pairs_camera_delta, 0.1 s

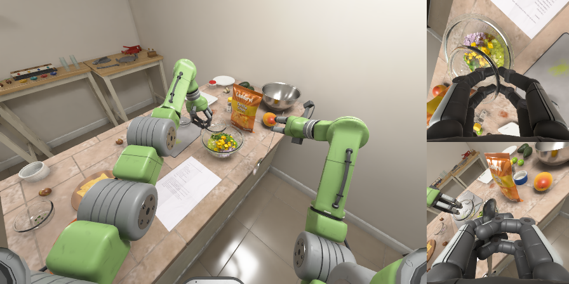R 242 -67 634, -38 -18 91, 90 17 41, 0, tips 19 16 125, 18 -15 94, -18 -20 97, -18 9 125. L -43 -86 763, 26 67 69, -96 11 25, 0, tips 18 6 146, 18 -10 145, -18 -10 145, -18 4 146. Base. Head 0 45. Camera 645, 0 -71 -71

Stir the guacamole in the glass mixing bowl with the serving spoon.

R: position x=+1 y=+37 z=-14 rotation rx=-9.1 ry=+3.7 rz=-9.7 thumb thumb_x=+0 thumb_y=+13 thumb_z=-14 index index_x=+0 index_y=-7 index_z=-1 middle middle_x=+0 middle_y=-5 middle_z=+0 ring ring_x=+0 ring_y=+10 ring_z=-8 | L: position x=-31 y=+6 z=-4 rotation rx=-1.3 ry=+1.0 rz=-3.5 thumb thumb_x=-1 thumb_y=-11 thumb_z=-6 index index_x=+1 index_y=+17 index_z=-9 middle middle_x=+1 middle_y=+24 middle_z=-14 ring ring_x=+1 ring_y=-21 ring_z=-11 | base forward=+0 left=+0 turn_left=+0.0
